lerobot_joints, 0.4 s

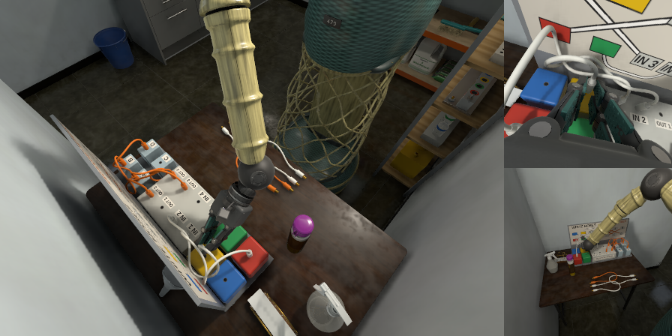R joints 116 -12 29 87 57 43 -49, 914 122 142, 78 -6 -62, -8 -100 0, 15. Torso joints 661. Base. Camera 951 336 801, -36 -35 -86, -65 76 -4
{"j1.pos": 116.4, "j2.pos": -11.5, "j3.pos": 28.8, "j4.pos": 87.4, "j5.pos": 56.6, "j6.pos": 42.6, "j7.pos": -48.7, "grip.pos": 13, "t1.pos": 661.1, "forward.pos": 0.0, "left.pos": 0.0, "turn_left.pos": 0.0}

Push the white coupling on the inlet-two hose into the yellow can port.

{"j1.pos": 116.2, "j2.pos": -11.4, "j3.pos": 28.9, "j4.pos": 87.0, "j5.pos": 57.4, "j6.pos": 42.0, "j7.pos": -49.5, "grip.pos": 0, "t1.pos": 661.0, "forward.pos": -0.2, "left.pos": 0.0, "turn_left.pos": 0.0}
